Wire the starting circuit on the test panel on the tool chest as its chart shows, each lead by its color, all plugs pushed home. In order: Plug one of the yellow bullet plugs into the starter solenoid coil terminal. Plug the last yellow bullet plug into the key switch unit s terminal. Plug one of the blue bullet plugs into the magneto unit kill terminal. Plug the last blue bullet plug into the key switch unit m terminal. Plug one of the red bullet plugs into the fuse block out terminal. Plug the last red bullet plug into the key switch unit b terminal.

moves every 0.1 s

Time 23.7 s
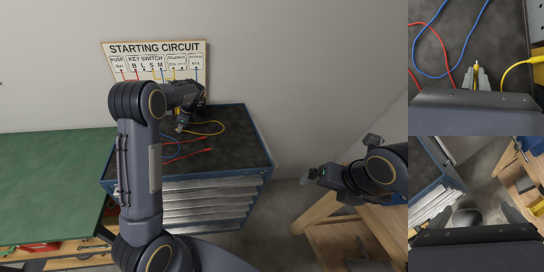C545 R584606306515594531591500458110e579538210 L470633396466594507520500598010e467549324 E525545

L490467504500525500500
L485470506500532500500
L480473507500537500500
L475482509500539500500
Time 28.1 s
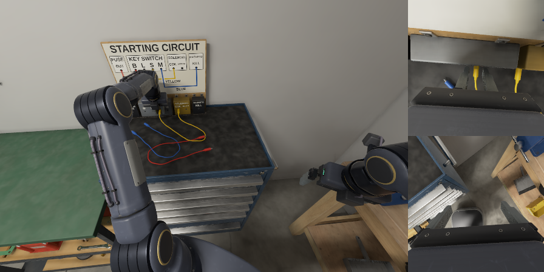C545 R584606306515594531591500458110e579538210 L443629425497594534600500509028e444556329 E525545

L499487493
L497477488500498500500
L493478484500491500500
L488486483500482500500
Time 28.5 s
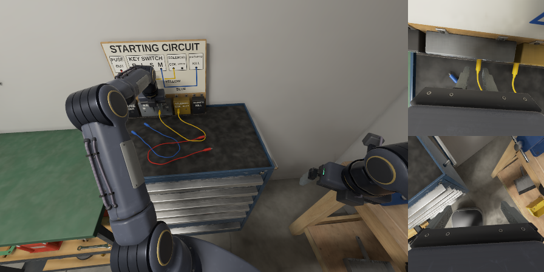C545 R584606306515594531591500458110e579538210 L441623421495594534599500515028e444552324 E525545

L484495484500473500500
L482501484500467500500e505495496
L481505485500465500500
L481508486500465500500
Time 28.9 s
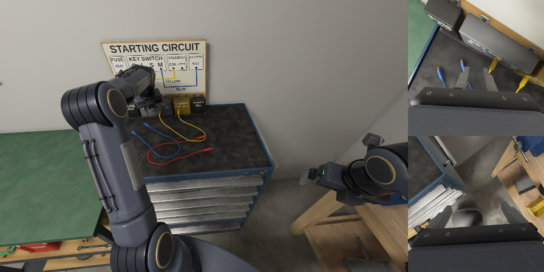C545 R584606306515594531591500458110e579538210 L434623415481594528583500556028e446549322 E525545

L482509488500472500500
L483508489500481500500
L489505493500490500500
L496501497
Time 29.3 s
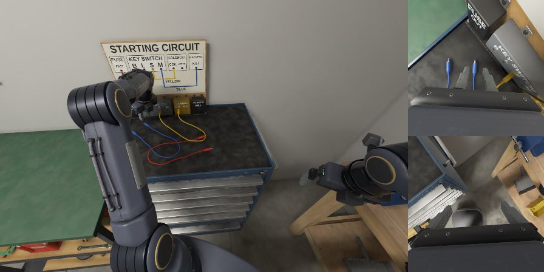C545 R584606306515594531591500458110e579538210 L427626411474594522563500578028e448550323 E525545

hold
hold
L500510498
L499521498
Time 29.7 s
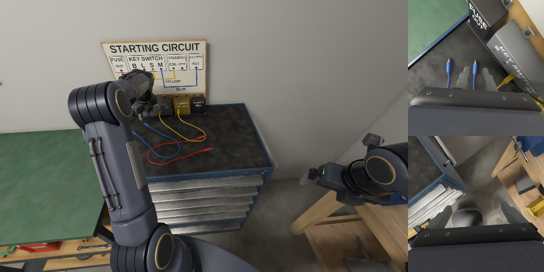C545 R584606306515594531591500458110e579538210 L427628411474594522562500578028e448550323 E525545

L499525498
L499521499500500501500
L500517499
L500512499
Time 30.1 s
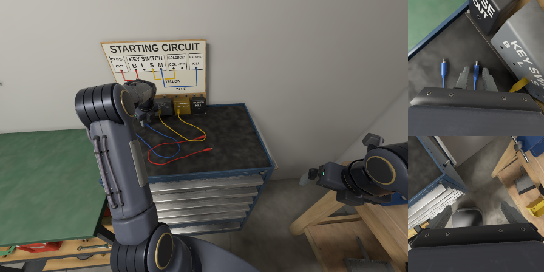C545 R584606306515594531591500458110e579538210 L427637411473594521562500578028e448552326 E525545

L500506498
L500501499
hold
L500501499500500500472
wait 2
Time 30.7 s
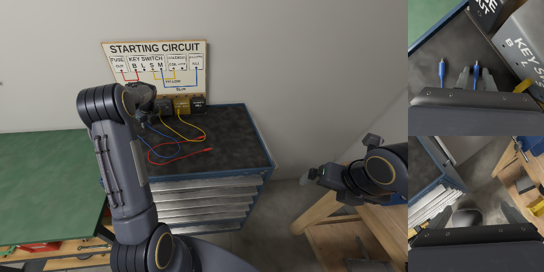C545 R584606306515594531591500458110e579538210 L427639411473594522562500578028e448553327 E525545

hold
hold
hold
hold
hold
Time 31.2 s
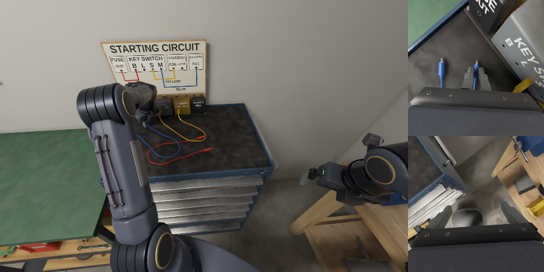C545 R584606306515594531591500458110e579538210 L427639411473594522562500578010e448553327 E525545

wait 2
L502489499
L506476499500502500500
L513464500500506500500
L521461500500509500500
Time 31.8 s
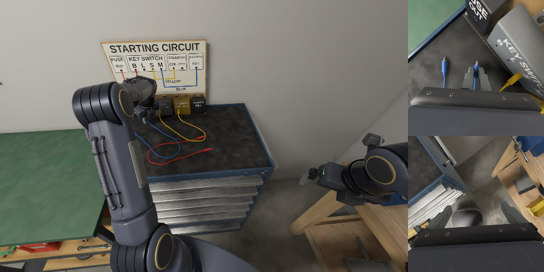C545 R584606306515594531591500458110e579538210 L429631411474594522565500576010e449550324 E525545

L532465501500513500500
L542474501500515500500
L548485501500517500500
L550493502500518500500
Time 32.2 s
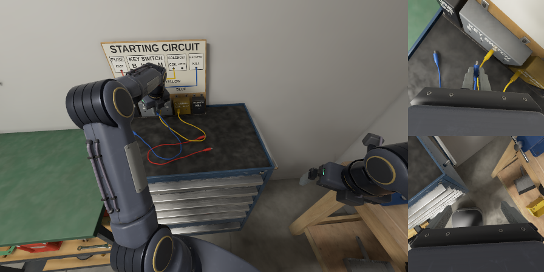C545 R584606306515594531591500458110e579538210 L443620412478594527577500563010e451547320 E525545

L551498502500519500500
L552499501500519499500
L552499501500518499500
L550500501500518500500
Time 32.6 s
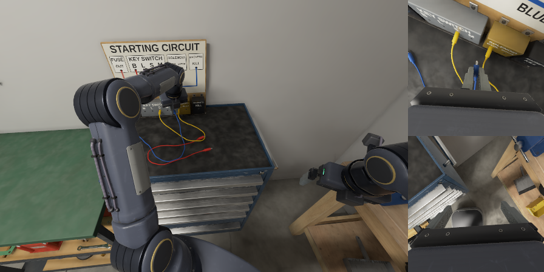C545 R584606306515594531591500458110e579538210 L464620413486594532592500540010e455547320 E525545

L552502503500517500500
L550505505500516500500
L545512508500513500500
L536517510500510500500
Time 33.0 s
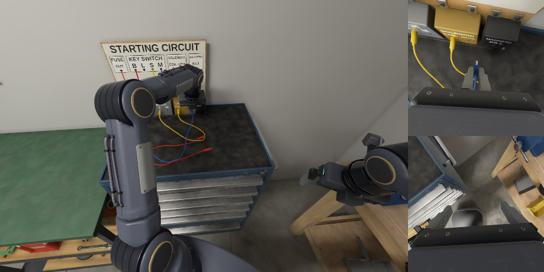C545 R584606306515594531591500458110e579538210 L488622416494594534599501515010e461550325 E525545

L525520511500506499500
L515517510501503499500
L507511506
hold
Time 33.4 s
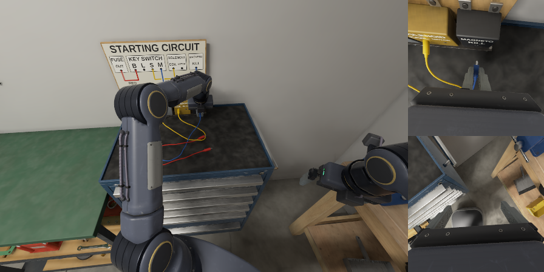C545 R584606305515594531591500458110e579538210 L495629419497594534600500509010e465554331 E525545

L499499499
hold
hold
hold
hold
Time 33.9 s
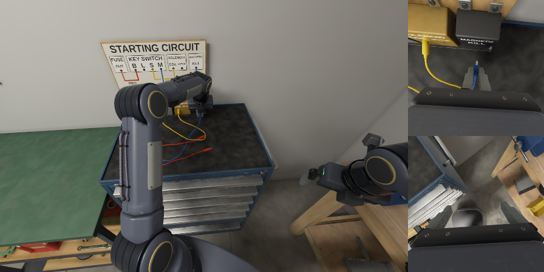C545 R584606306515594531591500458110e579538210 L495630420497594534600500509010e465554331 E525545

L498499506
L496499513
L495500516
L496500514
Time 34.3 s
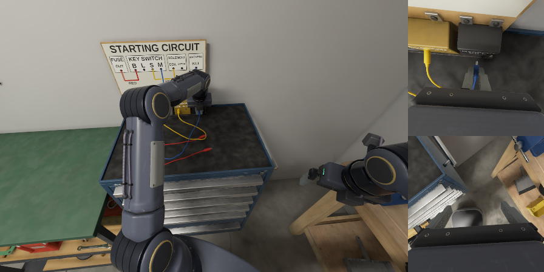C545 R584606306515594531591500458110e579538210 L494630424497594534600500509010e466557334 E525545

L498499510500500500500
L499499508
L499499508
L499499508
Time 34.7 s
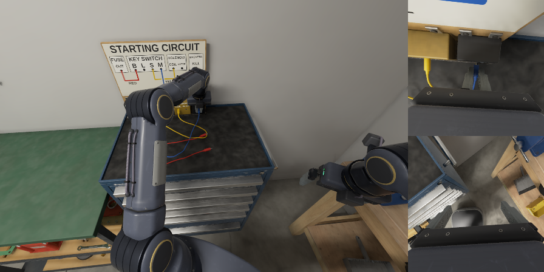C545 R584606306515594531591500458110e579538210 L494630429497594533600500509010e467560337 E525545

L499500509
L498500510
L498500510
hold
